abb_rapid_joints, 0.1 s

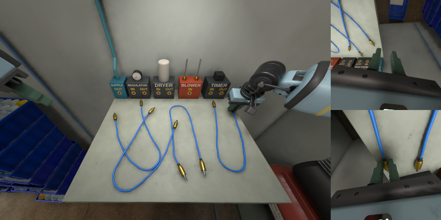R joints 125 55 -95 100 -102 78 -126, 588 -319 14, 29 -4 -96, 12 99 0, 14. L joints 152 72 -90 121 -76 95 -146, 440 328 197, 29 -9 -95, 30 95 0, 25. Torso joints 341. Base. Head 0 45. Camera 217 0 383, 70 0 -71, 0 -100 0
T_ROB_R: MoveAbsJ [125.5,55.1,-95.0,100.1,-101.6,77.6,-126.5], vmax, fine, tool0;
T_ROB_R: g_MoveTo 14.3;
T_ROB_L: MoveAbsJ [152.1,71.9,-89.6,120.9,-75.9,95.4,-146.4], vmax, fine, tool0;
T_ROB_L: g_MoveTo 24.9;
Set_torso [340.7];
Set_base [0.0,0.0,0.0];
Set_head [0.0,45.4];

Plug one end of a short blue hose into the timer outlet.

T_ROB_R: MoveAbsJ [126.7,54.9,-94.3,100.1,-100.7,79.3,-127.0], vmax, fine, tool0;
T_ROB_R: g_MoveTo 0.0;
T_ROB_L: MoveAbsJ [152.2,72.0,-89.6,120.9,-75.9,95.4,-146.4], vmax, fine, tool0;
Set_base [-0.2,0.0,0.0];
